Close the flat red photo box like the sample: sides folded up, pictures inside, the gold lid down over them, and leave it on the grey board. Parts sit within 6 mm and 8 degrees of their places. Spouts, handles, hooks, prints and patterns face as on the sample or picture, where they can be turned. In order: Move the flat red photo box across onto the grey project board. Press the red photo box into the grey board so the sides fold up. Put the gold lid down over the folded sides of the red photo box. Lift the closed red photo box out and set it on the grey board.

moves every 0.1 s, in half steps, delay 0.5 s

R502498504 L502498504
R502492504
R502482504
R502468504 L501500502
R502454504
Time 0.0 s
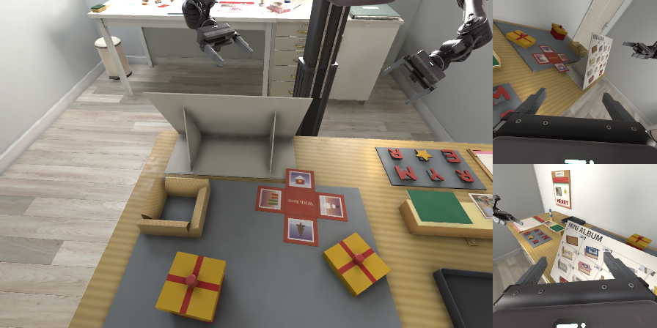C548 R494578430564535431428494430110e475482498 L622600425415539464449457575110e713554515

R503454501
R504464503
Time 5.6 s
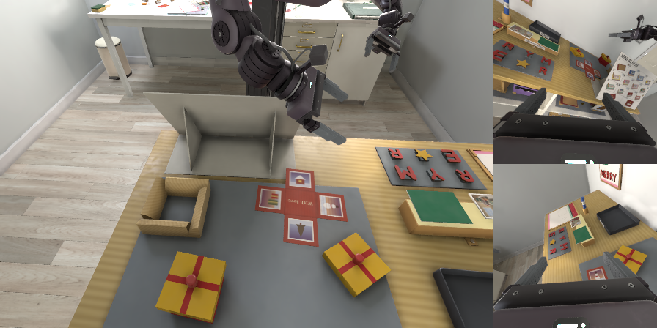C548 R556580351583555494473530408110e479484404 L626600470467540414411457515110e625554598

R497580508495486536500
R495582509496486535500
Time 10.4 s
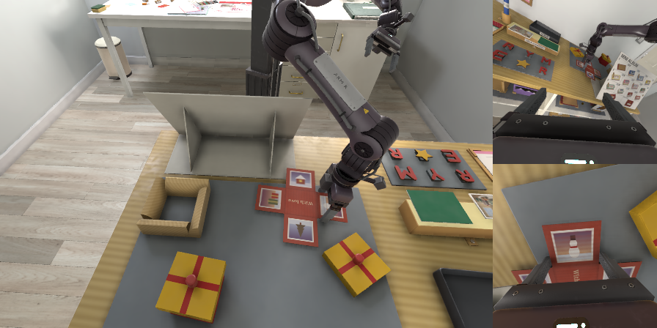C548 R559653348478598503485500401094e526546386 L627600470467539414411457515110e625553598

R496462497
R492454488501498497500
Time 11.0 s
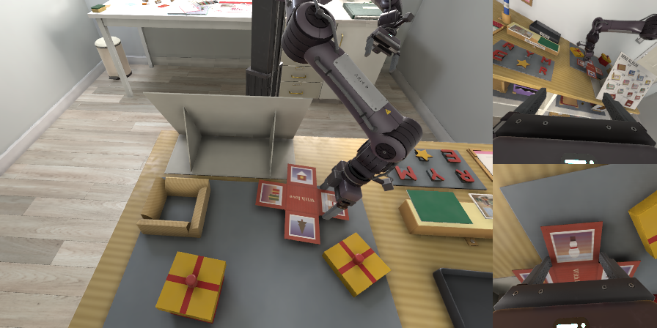C548 R558648348469595504485500401094e531545385 L626600470467539414411457515110e625553599

R420482489498496496500
R405490500
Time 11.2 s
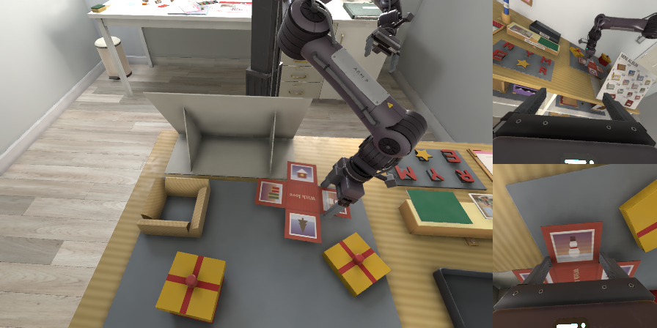C548 R557642345470595504487500401094e529542384 L626600470467539414411457515110e625553599

R398496508501498497500
R396498509
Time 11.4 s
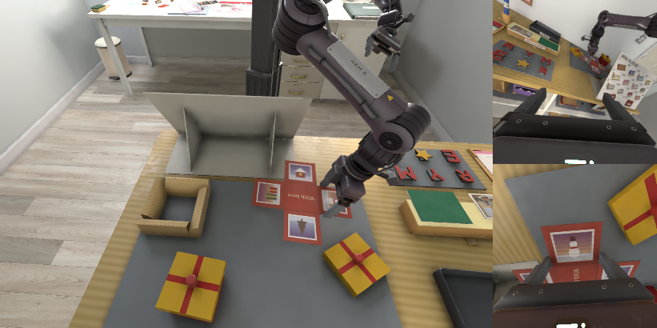C548 R553638342472596504489501401094e524538383 L627600470467539414411457515110e625553599

R396498509499498498500
R397498511
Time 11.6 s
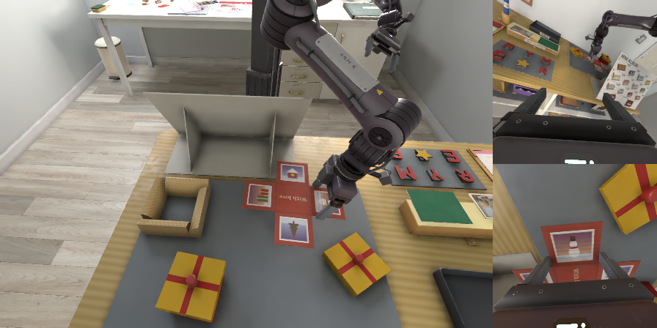C548 R544636340473596503490500400094e516535383 L626600470467539414411457515110e625553599

R397498511499498498500
R398498508
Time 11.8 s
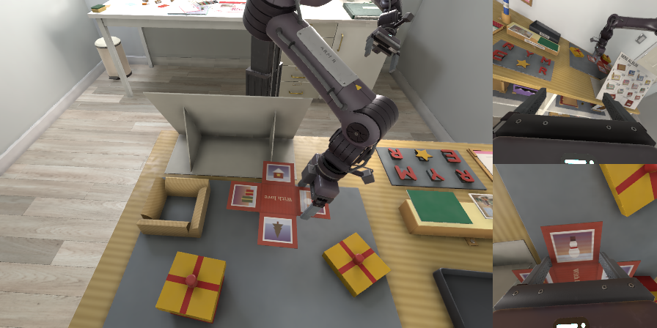C548 R533636340473596503491500400094e507531384 L626600470467539414411457515110e625553599

R396498509
R396498509499498498500
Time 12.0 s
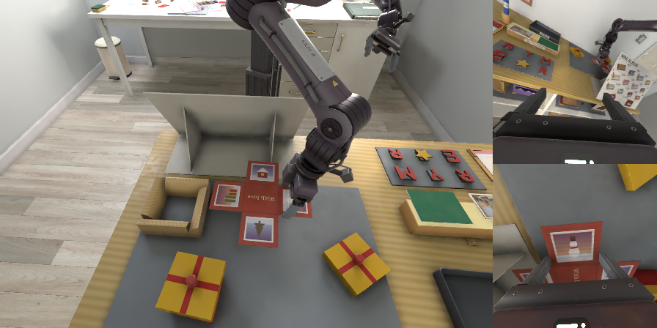C548 R521636341474597502492500400094e501526385 L626600470467539414411457515110e625553598

R397498506
R397500506
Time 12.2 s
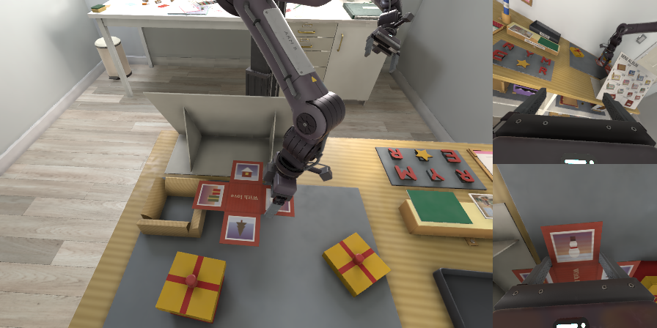C548 R510636342475597502492500400094e496520386 L626600470467539414411457515110e625553598

R401502505499500498500
R417504501
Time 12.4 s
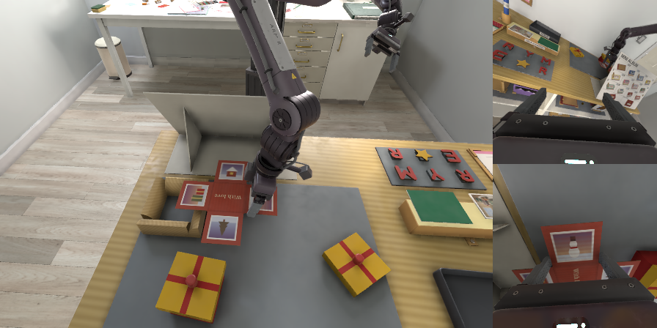C548 R499636342475597502492500400094e493515387 L626600470467539414411457515110e625553598

R436506499
R462506500
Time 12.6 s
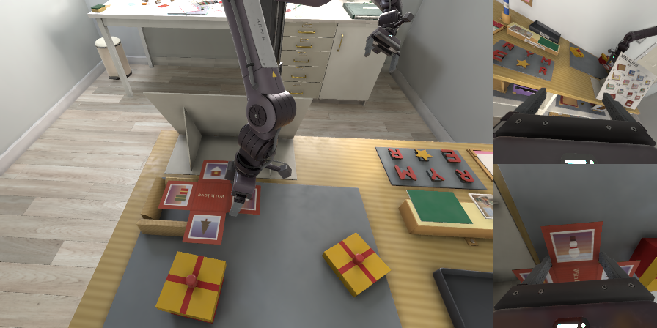C548 R487636343476597502493500400094e491511388 L626600470467539414411457515110e625553598

R481506502
hold
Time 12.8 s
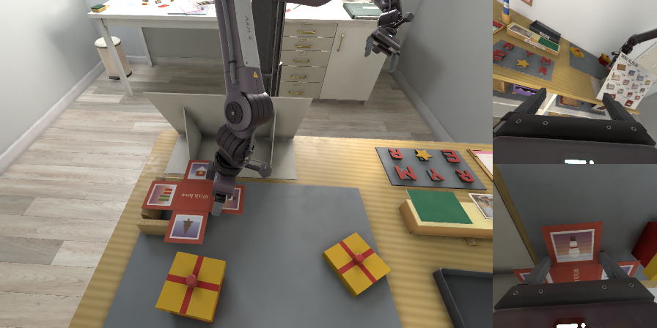C548 R476636343476597502493500400094e490509389 L626600470467539414411457515110e625553598

hold
hold
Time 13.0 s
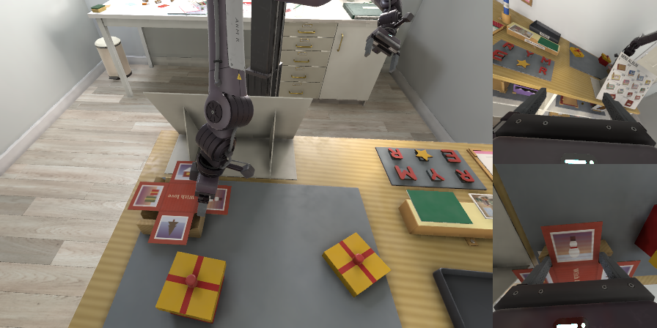C548 R469637343477597502493500400094e490510389 L626600470467539414411457515110e625553598

R499502503
R499506503500500500511
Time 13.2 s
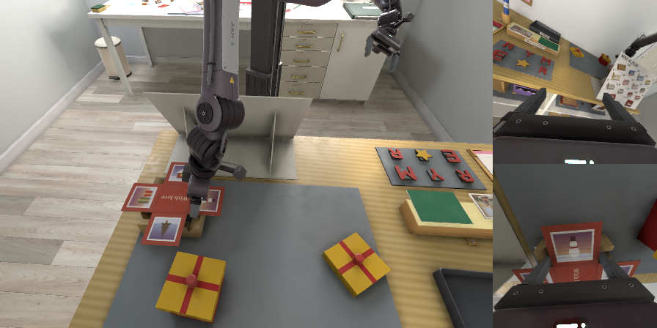C548 R467638343476597502493500400094e490510389 L626600470467540414411457515110e625553598

R502506504
R501504502
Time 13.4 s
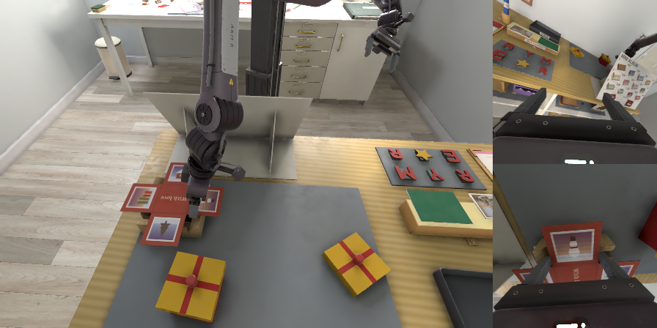C548 R467638343476597502493500400094e490511389 L626600470467539414411457515110e625553598

R501502502
hold
R500492504
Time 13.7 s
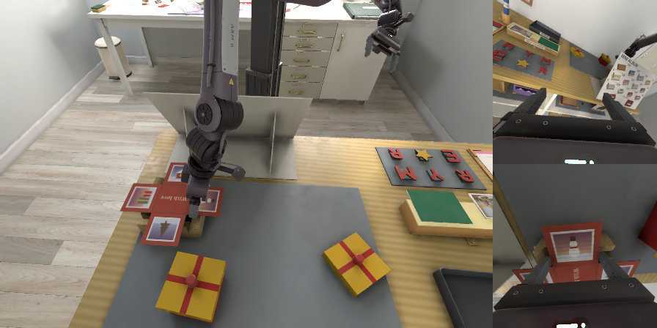C548 R466639343476597502493500400094e491512389 L626600470467539414411457515110e625553598

R497488504500500500460
R492486502499500498460
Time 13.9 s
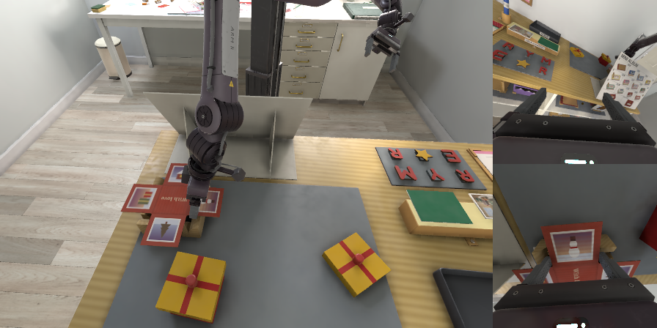C548 R467640343476597502493500400094e491512389 L626600470467540414411457515110e625553598

R485486501497500495460
R474490497495500489500
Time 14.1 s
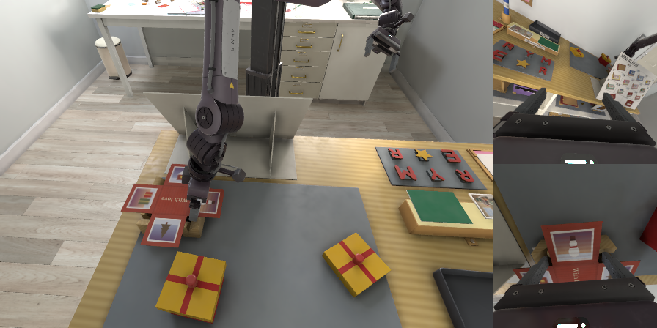C548 R467640343476597502493500400105e491512388 L626600470467539414411457515110e625553598

R467496496494500487500
R464500495491498486500
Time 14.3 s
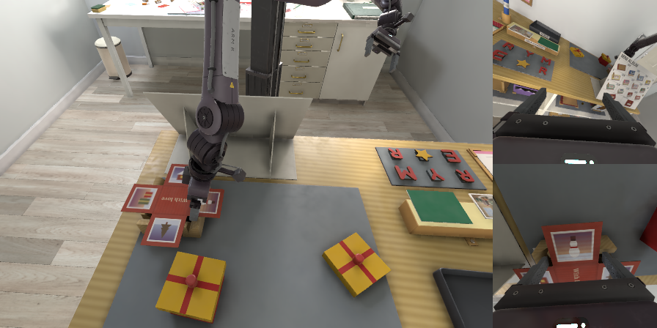C548 R467639343476597502493500400105e491511389 L626600470467539414411457515110e625553598

R467500496491498486500
R467500496493500486460
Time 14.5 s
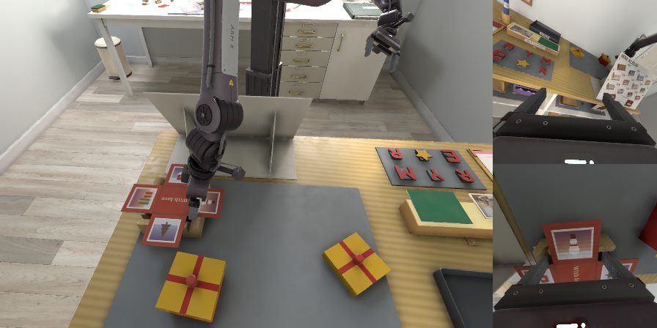C548 R466638343477597501493500400105e490510389 L626600470467539414411457515110e625553598

R467500496493500486460
R468502497493500486460
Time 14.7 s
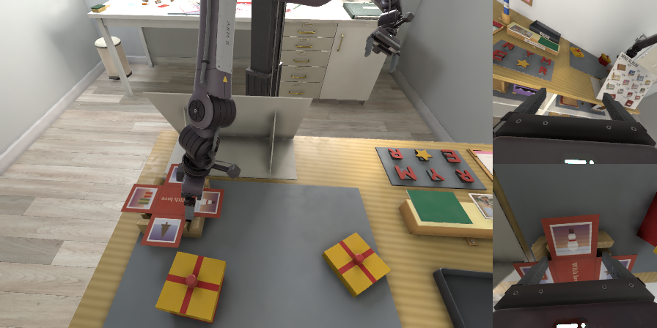C548 R463637342481598499493498400105e490509389 L626600470467539414411457515110e625553598

R473508499494498487460
R485524501497498493466
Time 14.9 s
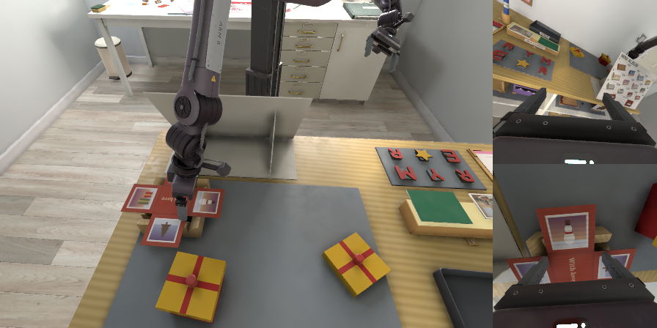C548 R459638341487599496494496400091e490509389 L626600470467539414411457515110e625553598

R494538501
R499544503
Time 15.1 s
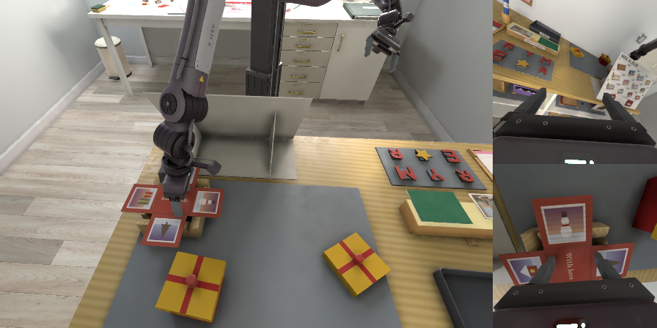C548 R455638340492600494493494400065e489511389 L626600470467539414411457515110e625553598

R501548502
R501550502
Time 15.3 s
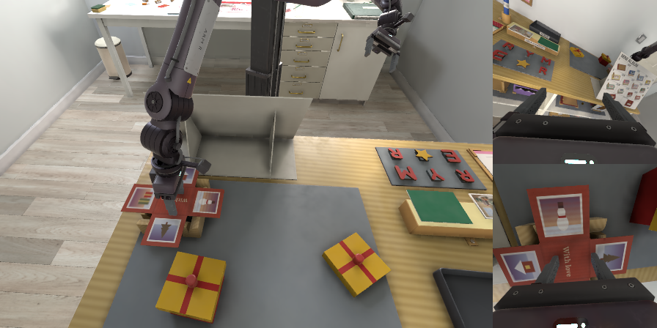C548 R452638340497600492493492401048e489515390 L626600470467539414411457515110e625553598

R499548498497500499500
R496536495
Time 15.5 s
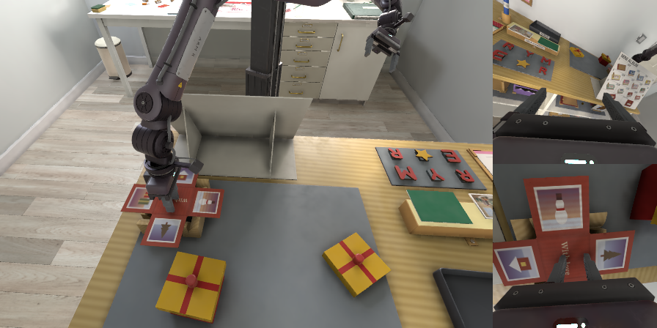C548 R450642340499600491494491401021e489521390 L626600470467539414411457515110e625553598

R498524496
hold
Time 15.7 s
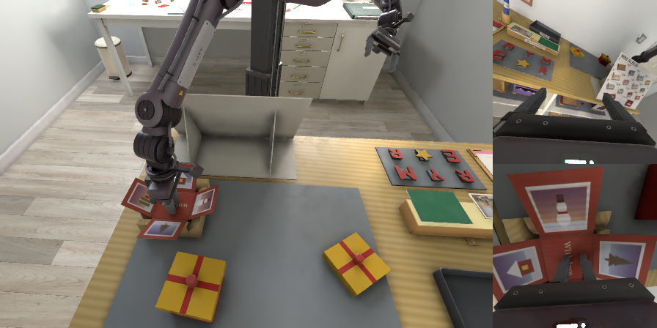C548 R450646340499600491494491401021e489526392 L627600470467539414411457515110e625553598

R500504500
hold
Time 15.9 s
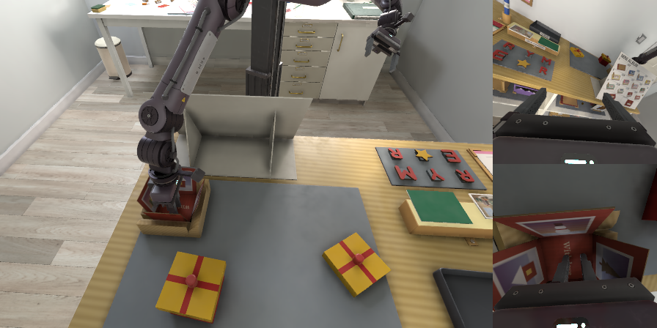C548 R450650341499600492494492401021e489533394 L627600471467539414411457515110e625554598

hold
R500494500
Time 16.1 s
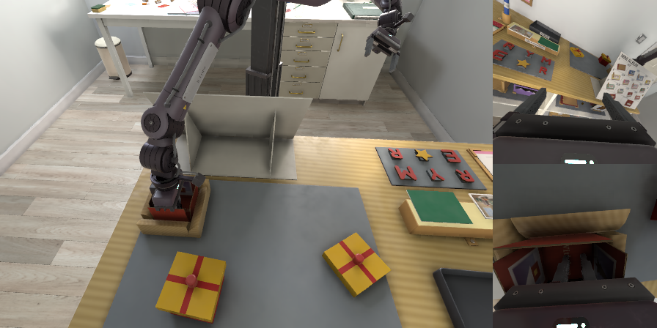C548 R450654340500600491494491401022e489536395 L626600470467540414411457515110e625554598

R499478498
R499452498
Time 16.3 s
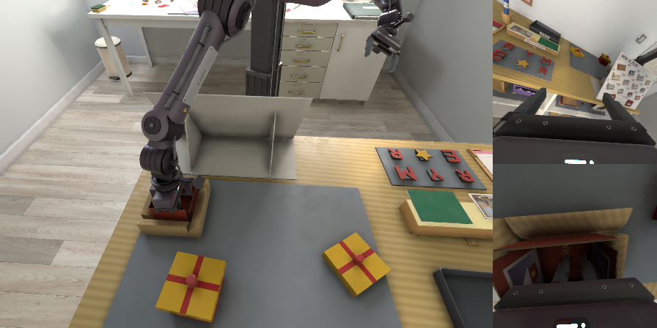C548 R450654340500600491494491401021e489536395 L627600470467539414411457515110e625554598

R501428502
R504414505
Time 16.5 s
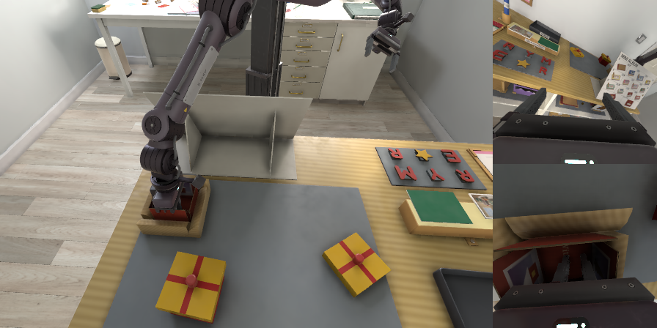C548 R450654340500600491494491401021e489536395 L627600470467539414411457515110e625554598

R510412502499502498521
R528426494499504494500
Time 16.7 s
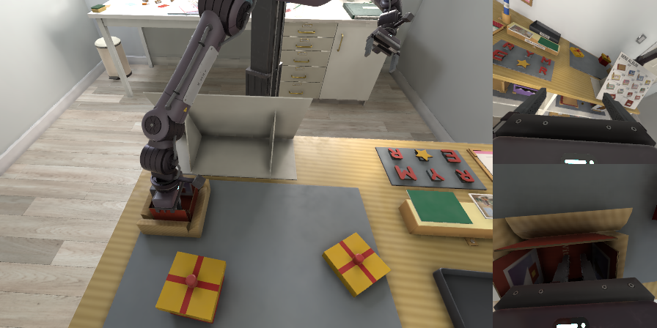C548 R450653340500600491494491401021e489533394 L626600470467540414411457515110e625554598

R548444489499504489500
R573460481497506484500
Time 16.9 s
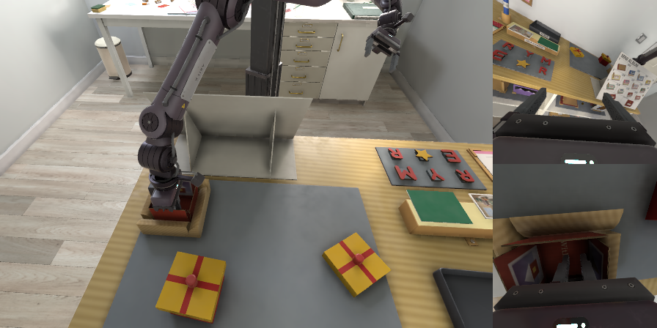C548 R450647339499600491494491401021e489523391 L626600469467540414411457515110e625553598

R590472475495510480500e494470505
R598482474497510479500
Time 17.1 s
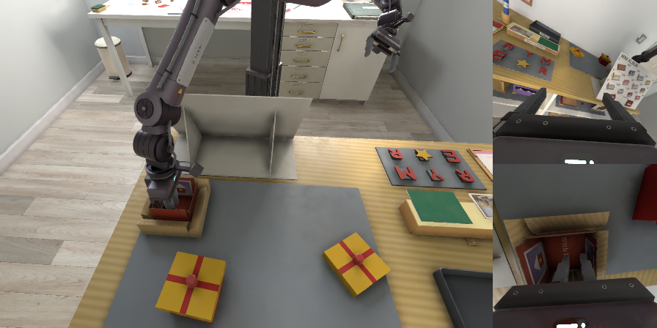C548 R451638339499600490494490401021e489512390 L626600470467539414411457515110e625553598

R600488473497510479500
R600492473496510478500
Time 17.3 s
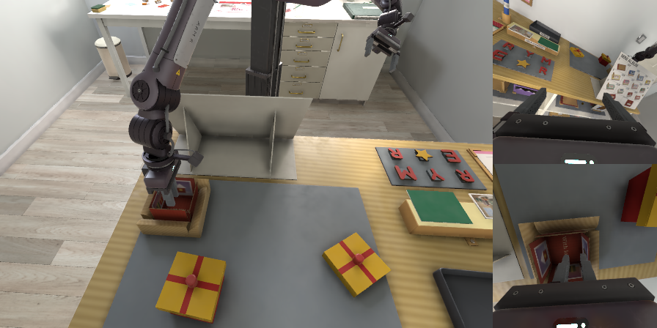C548 R455630338502599490492490401025e489505390 L626600470467539414411457515110e625553598

R602494472494510478500
R603496474494510478500
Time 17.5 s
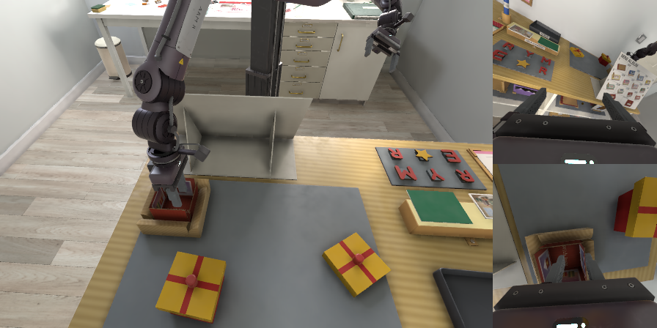C548 R463626336508599488488489401042e489501390 L626600470467540414411457515110e625554598

R602496472494510478500
R602502472496510478500
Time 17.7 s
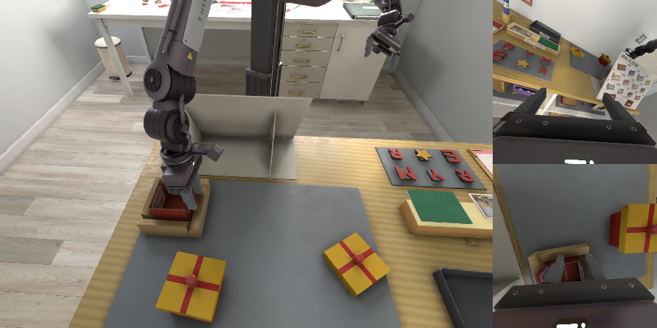C548 R475625332516598486484489402042e489500391 L626600470467539414411457515110e625553598

R600506473496510478500
R598514474494510478500
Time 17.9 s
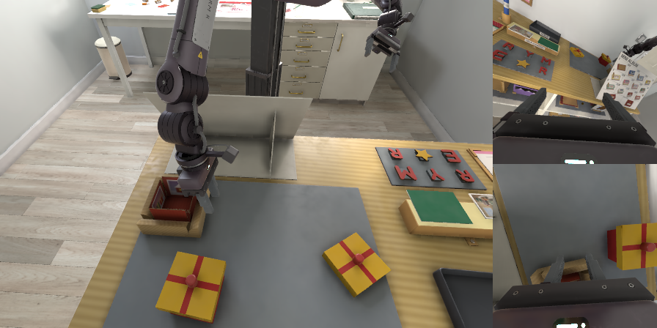C548 R486624329523596484479489403042e489500391 L626600470467539414411457515110e625553598

R596520475494510478500
R596522475494510478500
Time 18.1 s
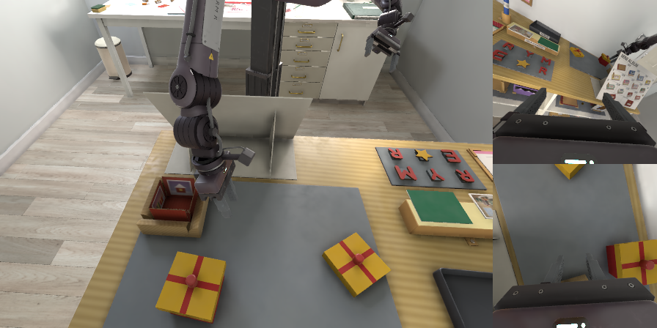C548 R497624326530594481474489404042e489501390 L626600470467539414411457515110e625553598

R596522473495510480500
R597522472495510480500
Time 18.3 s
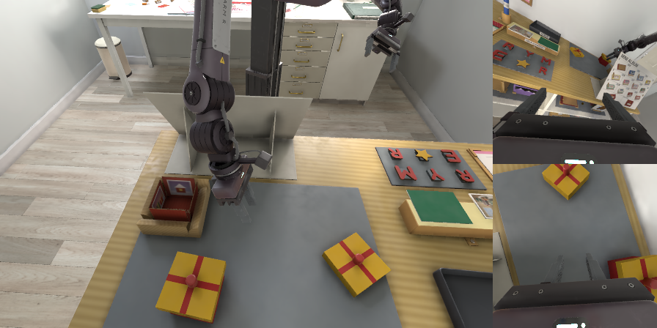C548 R509625323537590479470490405042e489505390 L626600470467539414411457515110e625553598

R596524473494510478500
R596522473494510478500
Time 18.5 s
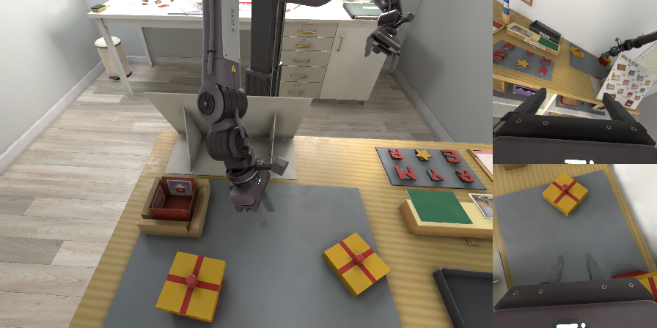C548 R520627320543587476465491407042e490510389 L626600470467539414411457515110e625553598

R594522474495510480500
R586520477496510482500
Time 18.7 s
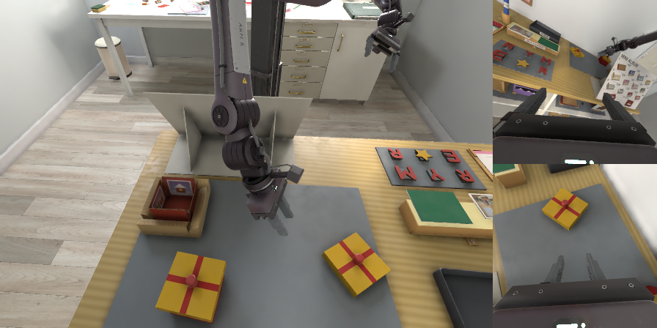C548 R530630316549583472461493408042e492516388 L626600470467540414411457515110e625553598

R577518481496508482500
R555510485496506486500
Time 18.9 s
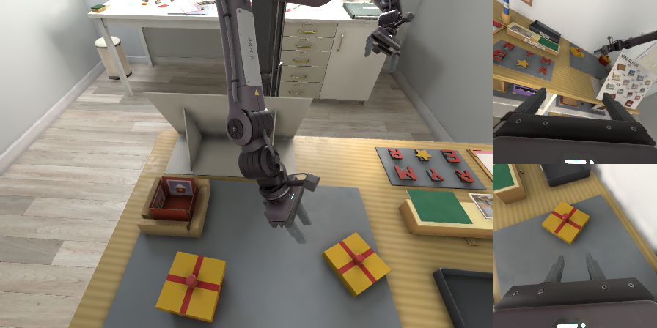C548 R541632313555578469457494410042e495523387 L626600470467540414411457515110e625553598

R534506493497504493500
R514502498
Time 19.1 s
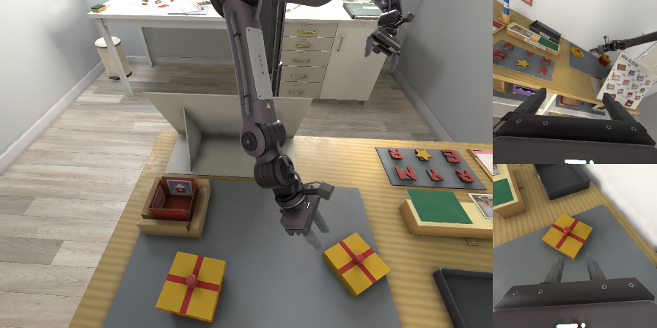C548 R552635309559573466453497412042e500531387 L626600470467540414411457515110e625553598

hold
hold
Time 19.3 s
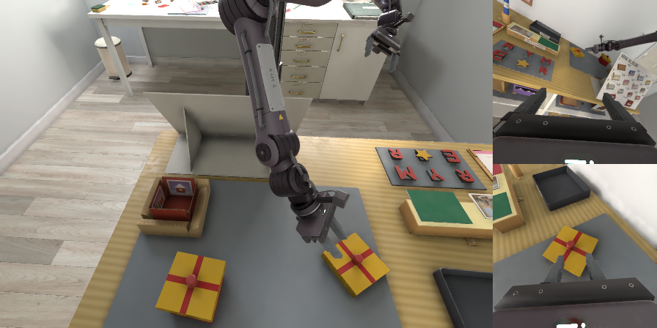C548 R561638307563568463450499413042e504538387 L626600470467540414411457515110e625553598

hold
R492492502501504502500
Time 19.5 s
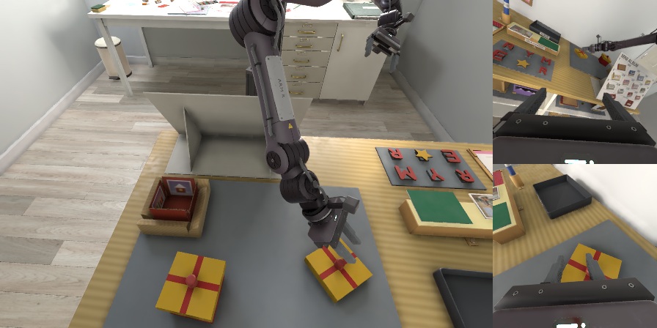C548 R567639305565565461448500414042e507541388 L627600470467540414411457515110e625553599

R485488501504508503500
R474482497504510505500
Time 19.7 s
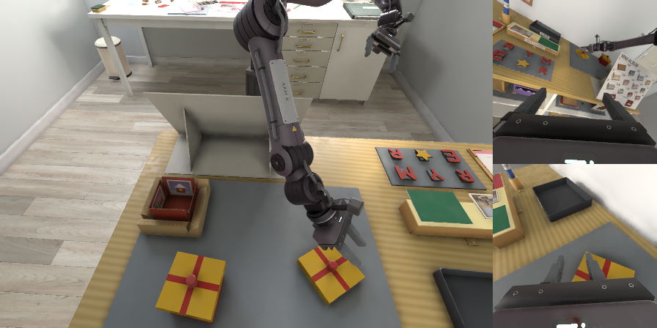C548 R568640305565564460448500415042e508542388 L626600470467539414411457515110e625553599

R464480495506514508500
R456484492507518510500
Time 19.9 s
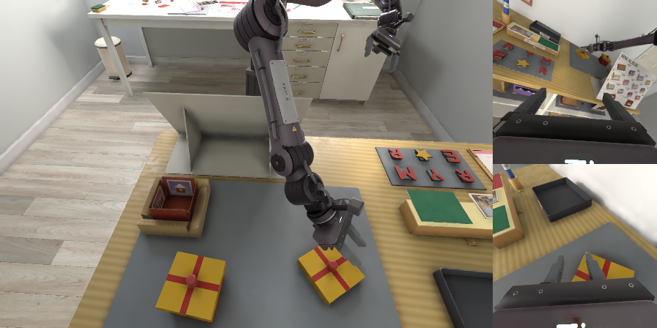C548 R568640305565564460448500415042e508542388 L626600470467540414411457515110e625553599

R455494493507520510500
R457506494509520509500
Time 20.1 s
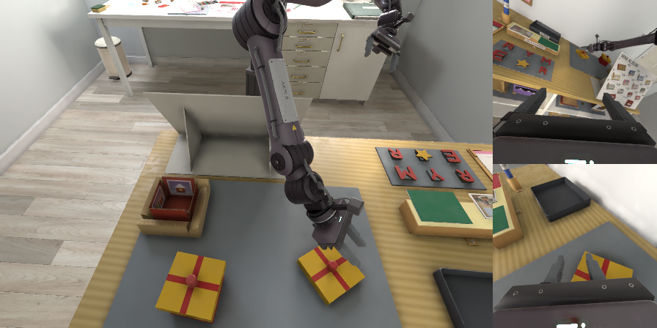C548 R566639304563566459446500416042e506540387 L626600470467540414411457515110e625553598

R463514493509516509500
R473514495505512506500
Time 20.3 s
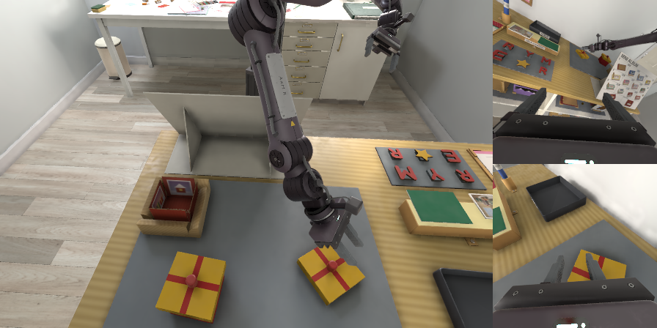C548 R563637303559568458441501419042e504536387 L626600470467539414411457515110e625553598

R484510499503508505500
R490504502
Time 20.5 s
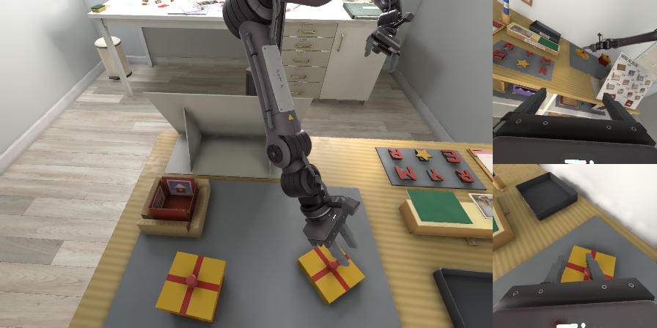C548 R558636302553572455435500424042e502533387 L626600470467539414411457515110e625553598

hold
hold
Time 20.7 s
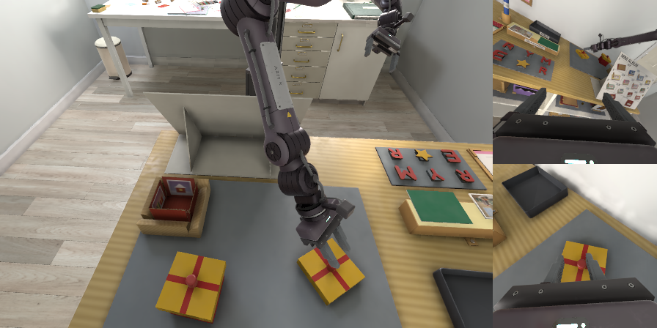C548 R553638301548575454430501428042e502533387 L626600470467539414411457515110e625553598

hold
R502504499496500495496
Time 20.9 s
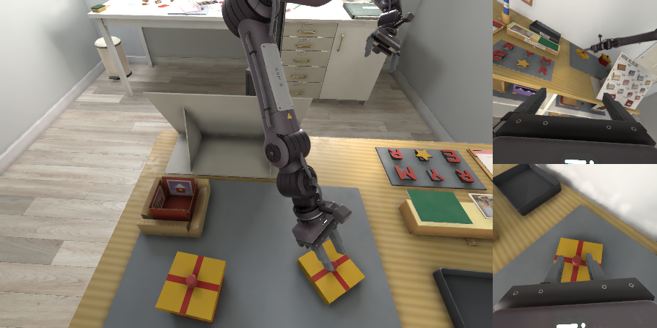C548 R552639301545577454428500431042e502534387 L626600470467540414411457515110e625553598

R505510497492500493500
R507518497488500488500
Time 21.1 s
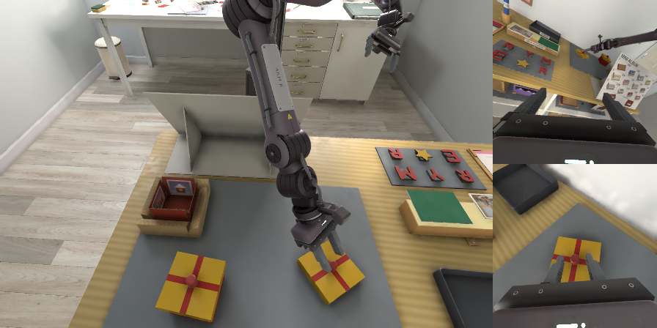C548 R551640301544577454428500431042e502534387 L626600470467539414411457515110e625553598

R508520494484500485500
R505518497488500488500
R504512498491500491500
